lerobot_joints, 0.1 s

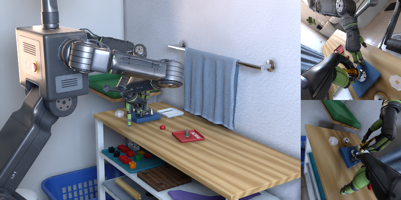R joints 76 27 -112 118 -160 60 -96, 397 9 33, 8 5 -100, 84 53 9, 93, tips 15 -7 124, 24 100 125, 6 102 125, -10 40 66, -22 39 60. L joints 83 29 -96 76 121 -65 -73, 487 65 104, 2 1 -100, 33 94 2, 20, tips 15 -28 124, 23 -63 125, 7 -63 125, -10 -43 56, -22 -42 51. Torso joints 383. Base. Camera -691 -1605 681, 57 78 -28, 81 -59 0
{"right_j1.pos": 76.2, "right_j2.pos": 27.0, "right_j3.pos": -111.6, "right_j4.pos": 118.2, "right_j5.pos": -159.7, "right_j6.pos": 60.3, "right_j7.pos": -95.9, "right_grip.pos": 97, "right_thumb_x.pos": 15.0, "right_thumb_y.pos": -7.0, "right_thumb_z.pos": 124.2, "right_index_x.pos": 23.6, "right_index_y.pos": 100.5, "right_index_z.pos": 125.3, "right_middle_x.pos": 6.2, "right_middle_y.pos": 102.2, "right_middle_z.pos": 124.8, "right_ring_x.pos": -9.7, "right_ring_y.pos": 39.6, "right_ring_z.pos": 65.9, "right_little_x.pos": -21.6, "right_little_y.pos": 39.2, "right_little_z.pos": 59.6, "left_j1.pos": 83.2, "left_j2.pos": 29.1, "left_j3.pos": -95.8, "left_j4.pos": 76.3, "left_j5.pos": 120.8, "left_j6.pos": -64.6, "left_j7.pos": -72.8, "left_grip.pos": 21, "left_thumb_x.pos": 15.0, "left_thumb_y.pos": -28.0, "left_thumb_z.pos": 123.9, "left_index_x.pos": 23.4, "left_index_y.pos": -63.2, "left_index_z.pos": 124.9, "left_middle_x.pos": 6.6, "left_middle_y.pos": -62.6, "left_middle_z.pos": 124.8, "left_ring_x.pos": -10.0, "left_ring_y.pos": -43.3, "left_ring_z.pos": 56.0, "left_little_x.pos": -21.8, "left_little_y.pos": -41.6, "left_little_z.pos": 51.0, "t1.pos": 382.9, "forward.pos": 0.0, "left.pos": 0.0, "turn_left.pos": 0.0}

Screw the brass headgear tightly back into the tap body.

{"right_j1.pos": 76.4, "right_j2.pos": 26.4, "right_j3.pos": -112.2, "right_j4.pos": 116.5, "right_j5.pos": -156.3, "right_j6.pos": 59.1, "right_j7.pos": -97.2, "right_grip.pos": 97, "right_thumb_x.pos": 15.3, "right_thumb_y.pos": -6.8, "right_thumb_z.pos": 124.4, "right_index_x.pos": 23.9, "right_index_y.pos": 101.0, "right_index_z.pos": 125.4, "right_middle_x.pos": 6.3, "right_middle_y.pos": 101.8, "right_middle_z.pos": 126.7, "right_ring_x.pos": -9.8, "right_ring_y.pos": 39.9, "right_ring_z.pos": 65.2, "right_little_x.pos": -21.1, "right_little_y.pos": 39.2, "right_little_z.pos": 59.8, "left_j1.pos": 82.2, "left_j2.pos": 18.5, "left_j3.pos": -93.8, "left_j4.pos": 60.7, "left_j5.pos": 122.5, "left_j6.pos": -85.7, "left_j7.pos": -99.5, "left_grip.pos": 5, "left_thumb_x.pos": 17.0, "left_thumb_y.pos": -47.7, "left_thumb_z.pos": 117.7, "left_index_x.pos": 22.6, "left_index_y.pos": -56.2, "left_index_z.pos": 122.3, "left_middle_x.pos": 5.4, "left_middle_y.pos": -52.9, "left_middle_z.pos": 120.8, "left_ring_x.pos": -10.3, "left_ring_y.pos": -42.8, "left_ring_z.pos": 55.5, "left_little_x.pos": -21.1, "left_little_y.pos": -40.8, "left_little_z.pos": 51.3, "t1.pos": 381.8, "forward.pos": 0.0, "left.pos": 0.1, "turn_left.pos": 0.0}
